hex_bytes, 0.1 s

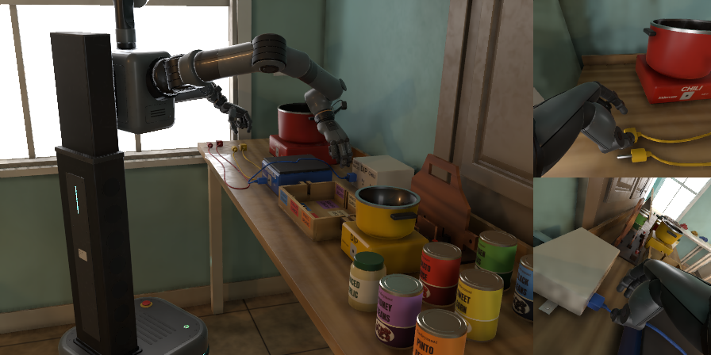R 248 480 1666, 17 99 4, 29 -1 -96, 31, tips 16 23 123, 26 71 125, 6 71 124, -13 40 67. L -97 494 2155, 21 82 -54, -89 -7 -46, 21, tips 17 -20 123, 26 -72 125, 6 -44 75, -13 -40 67. Base. Camera 574, 0 31 95, 100 -1 0

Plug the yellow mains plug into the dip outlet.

800800800800800800AD48008008008008008008008008008008008007D67F48017E07F97F6C7C800800800800800800800800800800800800800800800
